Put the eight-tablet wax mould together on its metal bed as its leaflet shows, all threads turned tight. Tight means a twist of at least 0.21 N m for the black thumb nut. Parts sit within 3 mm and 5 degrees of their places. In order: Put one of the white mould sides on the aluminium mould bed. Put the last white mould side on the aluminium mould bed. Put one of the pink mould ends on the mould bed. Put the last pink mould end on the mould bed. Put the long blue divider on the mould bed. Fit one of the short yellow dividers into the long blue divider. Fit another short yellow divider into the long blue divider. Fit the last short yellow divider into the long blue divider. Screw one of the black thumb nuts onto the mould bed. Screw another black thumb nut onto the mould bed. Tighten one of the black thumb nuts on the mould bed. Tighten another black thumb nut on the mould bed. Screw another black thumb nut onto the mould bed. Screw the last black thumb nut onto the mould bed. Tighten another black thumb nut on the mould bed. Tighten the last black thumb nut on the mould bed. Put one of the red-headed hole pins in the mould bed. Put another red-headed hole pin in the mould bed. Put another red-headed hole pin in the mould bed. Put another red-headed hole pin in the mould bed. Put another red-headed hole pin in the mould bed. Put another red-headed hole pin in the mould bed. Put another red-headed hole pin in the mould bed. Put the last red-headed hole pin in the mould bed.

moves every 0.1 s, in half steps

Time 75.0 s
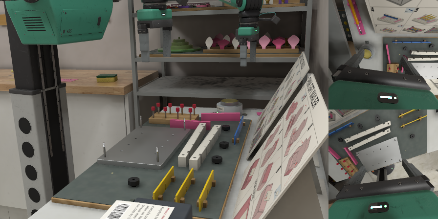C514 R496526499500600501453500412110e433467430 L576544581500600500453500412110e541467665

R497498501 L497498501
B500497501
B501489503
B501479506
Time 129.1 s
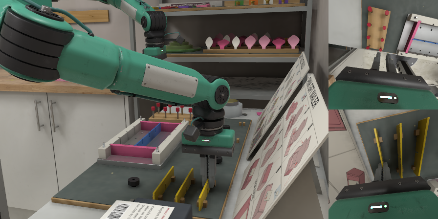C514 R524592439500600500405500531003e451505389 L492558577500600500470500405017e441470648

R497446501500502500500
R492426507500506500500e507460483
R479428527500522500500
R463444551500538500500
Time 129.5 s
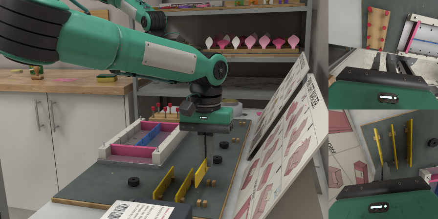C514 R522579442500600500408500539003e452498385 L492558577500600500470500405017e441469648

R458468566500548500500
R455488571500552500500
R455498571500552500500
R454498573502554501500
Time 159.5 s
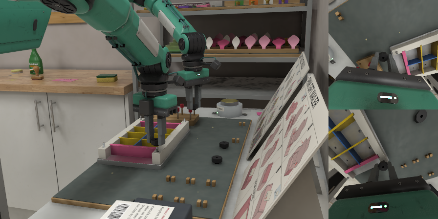C514 R494579476499600500582501442026e463480400 L523576552500600500427501432026e481474621

L461498501500444500500e490502510
L459496500500444500500e490500510
L459496500500444500500e490500510
L458496502499446502500
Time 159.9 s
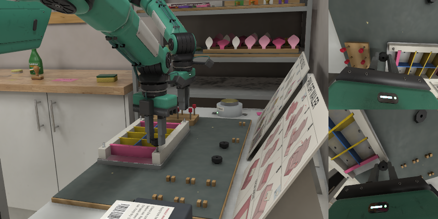C514 R494579476499600500582501442026e463480400 L514576553500600501461501408026e478474624

L460496503499446502500
L460498503500444500500
L459498500500444500500
L459496500500444500500
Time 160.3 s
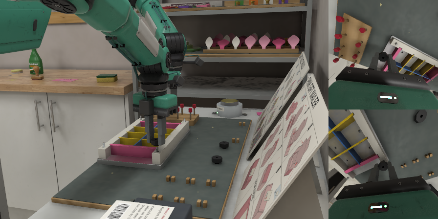C514 R494579476499600500582501442026e463480400 L506576553500600500502500400026e474475628

L460498503500444500500
L459498500500446500500e490498510
L459496500500446500500
L461496501500444500500
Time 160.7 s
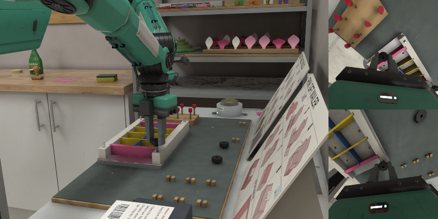C514 R494579476499600500582501442026e463480400 L497575554500600500543500410026e471476631

L458498502500444500500
L458498502500444500500
L461496501500444500500
L459498500500444500500
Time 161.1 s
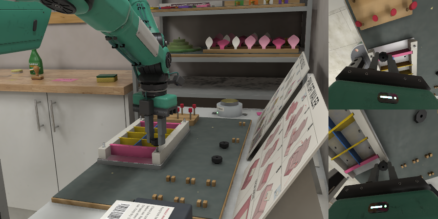C514 R494579476499600500582501442026e463480400 L489575555500600500576500435026e467477634

L458498502500444500500
L460500503500446500500e490500506
L461504501500446500500
L463508501500448500500
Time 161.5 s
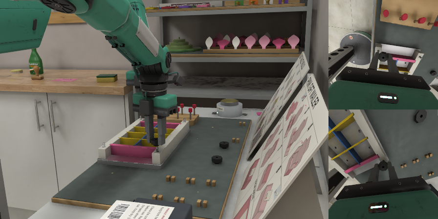C514 R494579476499600500582501442026e463480400 L480576555500600500596500472026e464478635

L470512500500462500500
L482514499500478500500
L491510500500490500500
hold
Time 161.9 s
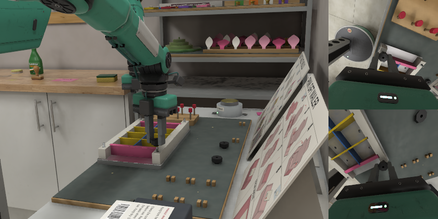C514 R494579476499600500582501442026e463480400 L477579556500600500599500487026e464480636

hold
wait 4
R499502502501500498500 L496504498501500498500
R501508503 L496510500
R500512500 L496514500
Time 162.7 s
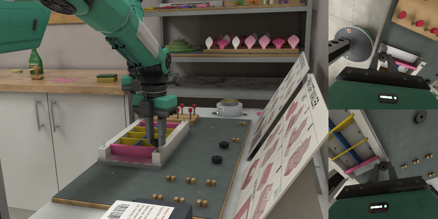C514 R494580476500600500582500442026e463481400 L477580556500600501599500486026e464480635

R498512499 L496514498
R498512499 L496512498
R498510499 L498510499
L498506499
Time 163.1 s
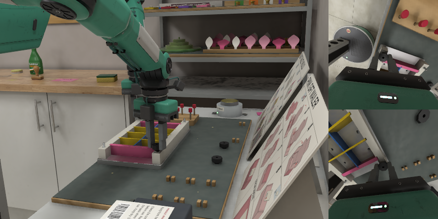C514 R494583476500600500582500442026e463482401 L477583556500600501599500486026e465481635

hold
hold
hold
R497502501501546498500 L498502499500546500500e511494492
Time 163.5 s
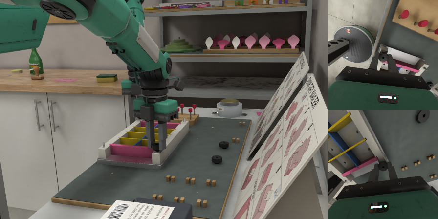C514 R494583476500600500579500439026e463482401 L477583556500600501598500482026e465481635

R497502501501592498500 L498502499502592501500
R497502501501610498500 L498502499502610501500
R497502501501610498500e496514498 L498502499500612500500
R497502501501610498500 L498502499502612501500
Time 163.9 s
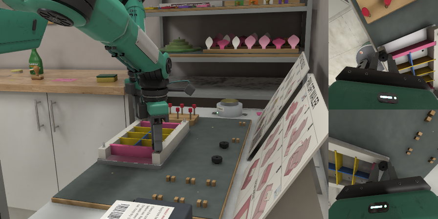C514 R494583476500600500510500401026e462485400 L477583556500600500554500416026e466479634

R497502501501610498500 L498502499502612501500e517490489
R498502499500610500500 L498502499502612501500
R498502499500610500500 L498502499503612499500e505504496
R498502499501610498500 L498502499503612499500
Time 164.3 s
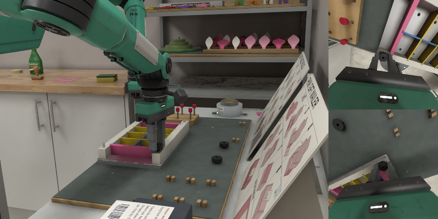C514 R494583476500600500434500425026e461489398 L477583556500600500475500403026e467478633

R498502499500612500500 L498502499503612499500
R498502499500612500500 L498502499503612499500e507500495
R498502499500612500500 L498502499503612499500
R498502499500610500500 L498502499503612499500e505504496
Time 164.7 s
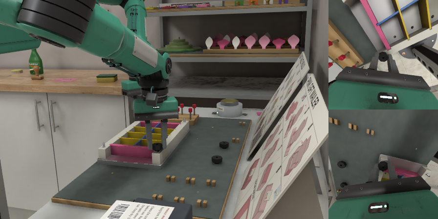C514 R494583476500600500400500498026e459494397 L477583556500600500411500454026e468478633

R498502499500610500500 L498502499503612499500
R498502499500610500500e494520499 L498502499503612499500
R497500501500612500500 L498502499503612499500e506506494
R497500501500612500500 L498502499503612499500
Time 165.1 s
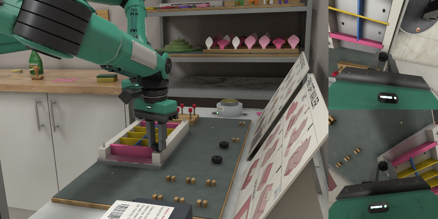C514 R494583476500600500431500572026e458498396 L477583556500600500406500535026e468478633

R497500501500610500500 L496502498501612498500
R497500501500610500500 L496502498501612498500e502506496
R497500501500610500500 L496502498503612499500
R497500501500610500500 L496502498503612499500e505506496
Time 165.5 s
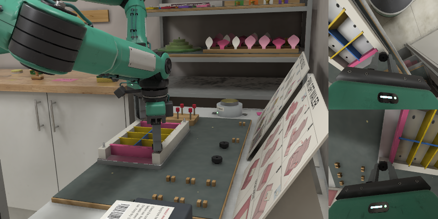C514 R494583476500600500506500600026e455504395 L477583556500600501463499593026e468478633

R499500502500612500500 L496502498500612500500
R499500502501610498500 L496502498502612501500
R499500502501612498500 L496502498502614501500e506500497
R499500502503612499500 L496500498502612501500
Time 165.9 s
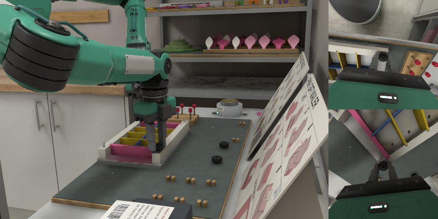C514 R494583476500600500578500562026e451511395 L477583556500600501545499589026e468478633

R499498502503610499500 L496500498502612501500
R499498502503610499500 L496500498502612501500
R499498502503604499500e485532508 L496500498502604501500
R501498503501564498500 L498500499502564501500
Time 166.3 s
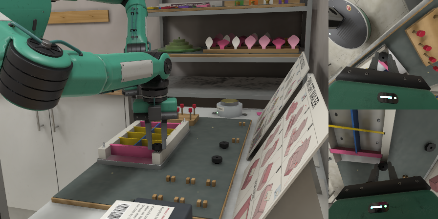C514 R494583476500600500600500492026e448518396 L477583556500600500594500534026e469476632

R501498503501524498500 L498500499502524501500
hold
hold
R501498503501500498511 L498500499503500499511
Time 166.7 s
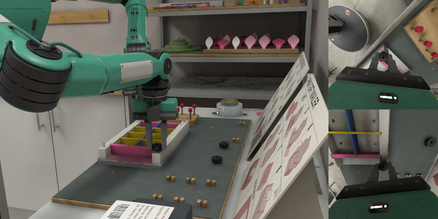C514 R494583476500600500599500487027e447519397 L477583556500600500596500529027e469476632

hold
L496500498
L496498498500500500500
R495498497500492500500 L496498498500494500500
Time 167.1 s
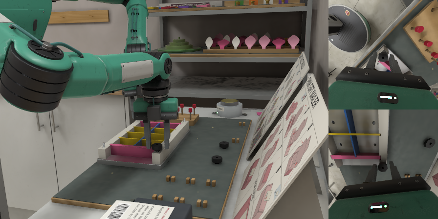C514 R495583477500600500599500488037e447519397 L477584556500600501595499530037e470476631

R496498498500456500500 L496498498500458500500
R498498499500418500500 L498498499500418500500
R498498499500400500500 L497498501498400499500
R496500498500398500500 L497498501498396499500
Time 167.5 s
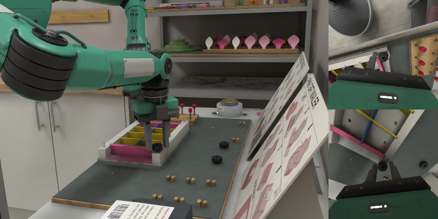C514 R495583477500600500588500547037e450514396 L477584556500600501561499579037e468478633

R496498498500396500500 L498498499500396500500
R496498498500396500500 L499498497501398498500
R498498499500396500500 L498498499501396498500e498508499
R498498499500396500500 L496498498498396499500
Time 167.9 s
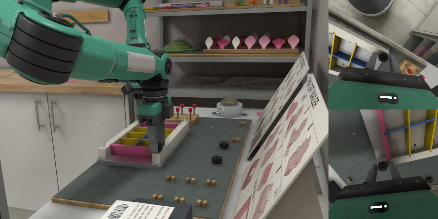C514 R495583476500600500529500596037e453508396 L477584556500600501488499599037e466480634

R498498499500396500500 L496498498498396499500
R496498500500398500500 L496500500500396500500
R496498498500398500500e514468503 L498498499500396500500
R496500498500396500500 L498498499501396498500
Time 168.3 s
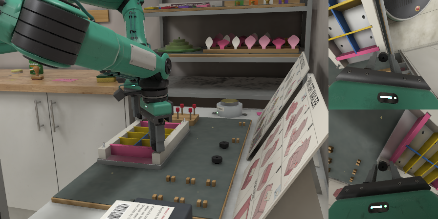C514 R494583476500600500453500588037e456501396 L477583556500600501421500561037e464482635

R498498499500396500500 L498498499501398498500e500504500
R498498499500396500500 L496498498498398499500
R498498499500398500500 L498498499498396499500
R496498498500398500500 L498498499500396500500
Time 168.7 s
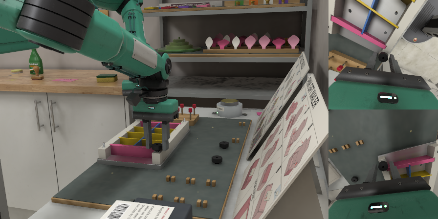C514 R495583477500600500404500530037e458496397 L477584556500600501401500487037e463484635

R496498498500396500500 L496498498500398500500
R496498498500396500500 L496500498500396500500e500504500
R498498499500396500500 L498498499498396499500
R498500499500396500500 L498498499499396497500
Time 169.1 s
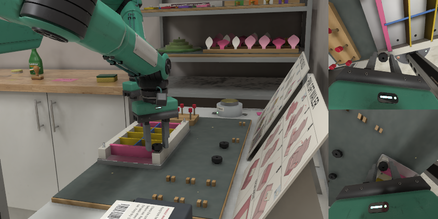C514 R495583476501600500412500453037e460491398 L477584556500600501439501421037e462485636

R498498499500398500500 L496498498500396500500
R496498498500396500500 L496498498500396500500
R496498498500396500500 L498498499500398500500e499502502
R496498498500396500500 L498498499498398499500
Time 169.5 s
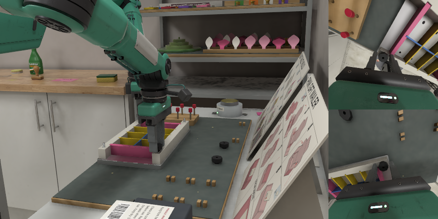C514 R494583477500600501471501404037e461488399 L477583556500600501512501401037e461486636

R498498499500398500500 L498498499499396497500
R498498499500398500500 L496498500500396500500
R498498499500396500500 L496498498500396500500
R496498498500402500500 L498498499501404498500
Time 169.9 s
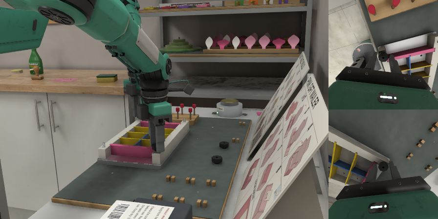C514 R495583477500600501546501411037e463485400 L477584556500600501579501438037e460488637

R496498498498438499500 L498498499499440497500e504498497
L498498499498478499500
R498498499500498500500
hold
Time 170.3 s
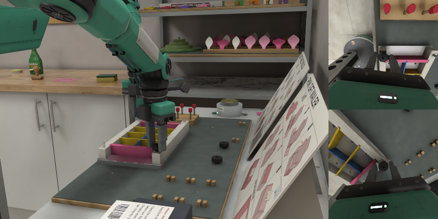C514 R494583476500600500561500421037e463483401 L477584556500600501588500453037e460487637

hold
R496498498500500500463 L496498498500502500463
hold
hold
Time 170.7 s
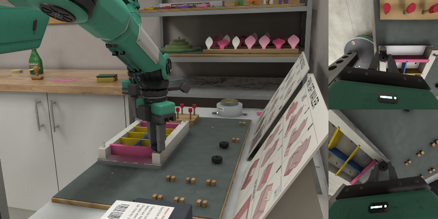C514 R494583476500600500561500421026e463484400 L477583556500600501588500453026e460487637

hold
R497498501500508500500 L498498499500506500500
R497498501500544500500 L498498499500542500500
R497498501500582500500 L498498499502582501500
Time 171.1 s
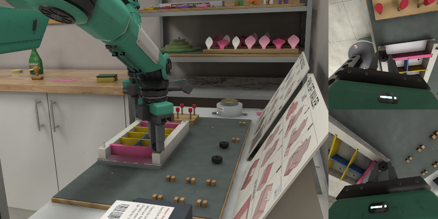C514 R494583476500600500542500409026e463484400 L477584556500600501576500435026e460487637

R497498501500600500500 L498498499502600501500
R498498499500604500500 L498498499502602501500
R498498499500604500500e496512498 L498498499503602499500
R498498499500604500500 L498498499503602499500
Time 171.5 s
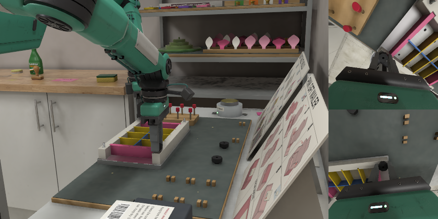C514 R494583476500600500466500406026e462487399 L477584556500600500509500400026e460486636

R498498499500604500500 L498498499502604501500
R498498499500604500500 L498498499503604499500e512492495
R498498499500604500500 L498498499503604499500
R498498499500604500500 L498498499503604499500
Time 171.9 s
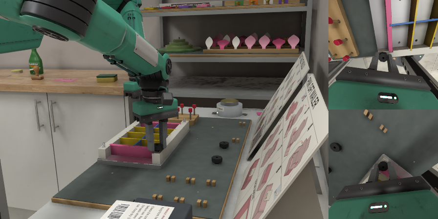C514 R494583476500600500409500458026e460491398 L477584556500600500436500423026e462485636

R498498499500604500500 L498498499503602499500
R498498499500604500500 L498498499503602499500
R498498499500602500500 L498498499503602499500
R498498499500604500500e494516499 L498498499503604499500e515492492
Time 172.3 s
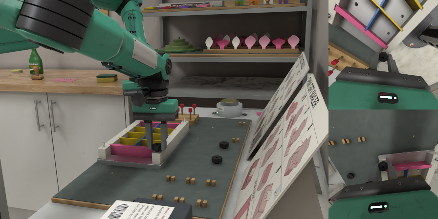C514 R494583476500600500406500534026e458496397 L477584556500600500400500490026e462484636

R498498499500604500500 L498498499503604499500
R497496501500604500500 L498498499503602499500
R497496501500604500500 L498498499501602498500
R497496501500604500500 L496498498501604498500
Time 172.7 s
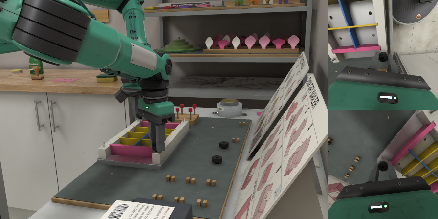C514 R494583476500600500457500591026e457500396 L477584556500600500422500563026e464482635

R497496501500604500500 L496498498501604498500e514490491
R497496501501604498500 L496498498501602498500
R497496501501604498500 L496498498501602498500
R497496501500604500500 L496498498501604498500
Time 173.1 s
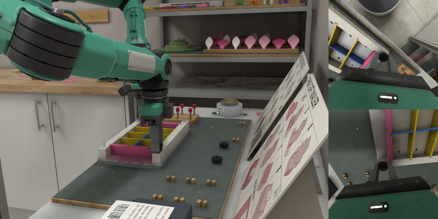C514 R494584476500600500534500594026e454506395 L477584556500600500489500599026e466480634

R499496502500602500500 L496498498501604498500
R499496502501602498500e489524503 L496498498501602498500
R499496502501604498500 L498498499501602498500
R499494502501604498500 L496498498501602498500e516490488
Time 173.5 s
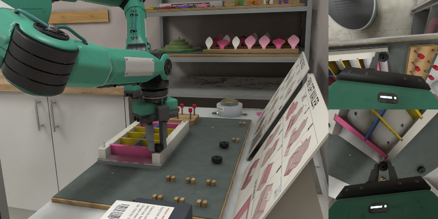C514 R494584476500600500590500543026e451512395 L477584556500600501562500579026e467479633

R499494502501604498500 L496498498501604498500
R499494502501596498500 L496498498501596498500
R499494502501560498500 L498498499501560498500
R501494503501522498500
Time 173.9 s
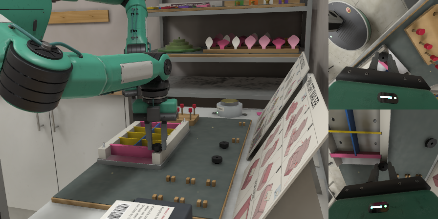C514 R494584476500600500599500488026e447519396 L477584556500600500594500534026e469477632

L498498499501504498500
hold
hold
R501494503501498498511 L498498499500498500511
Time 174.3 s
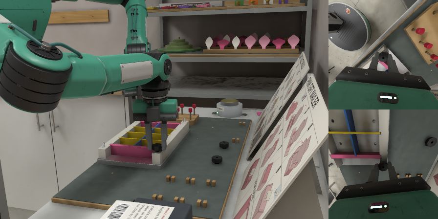C514 R494584476500600500599500487028e447519396 L477584556500600500594500533027e469477632

hold
L498498499501500498500
hold
R496500498500492500500 L496498498501492498500
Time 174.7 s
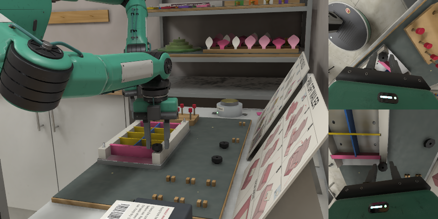C514 R495583477500600500599500488037e447519397 L477584556500600501594499534037e469477632

R496498498500456500500 L496498498500456500500
R496498498500418500500 L498498499500418500500
R496498498500400500500e520462497 L497498501500400500500
R496498498500396500500 L498498499500396500500
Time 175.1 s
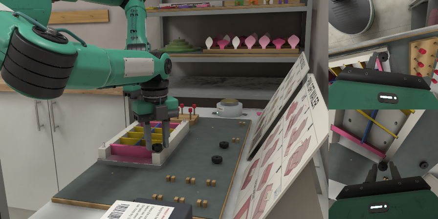C514 R494583476500600500588500547037e450513396 L477584556500600501557499582037e468479633

R498498499500396500500 L498498499499396497500
R496500498500396500500 L496498498499396497500
R496498498500396500500 L496498498500396500500e499504502
R496498500500398500500 L498498499500398500500
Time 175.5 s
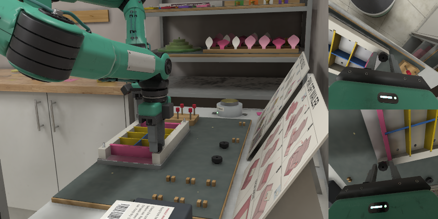C514 R494583476500600500529500596037e453507395 L477584556500600501482499598037e466481634

R498498499500398500500 L498498499500398500500
R498498499500396500500 L496498498498396499500
R498498499500396500500 L498498499499396497500
R498498499501396498500 L497498501501396498500
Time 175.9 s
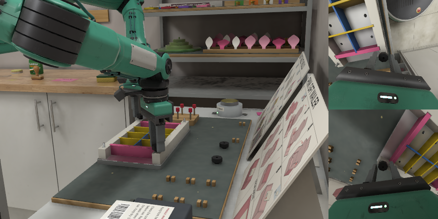C514 R495583476500600500453500588037e456501396 L477584556501600501418500557037e464483635

R496498498500396500500 L496498498500396500500e500504500
R496498498500396500500 L497498496498396499500
R498498499500396500500 L499498497498396499500
R496498498500398500500 L497498501500398500500
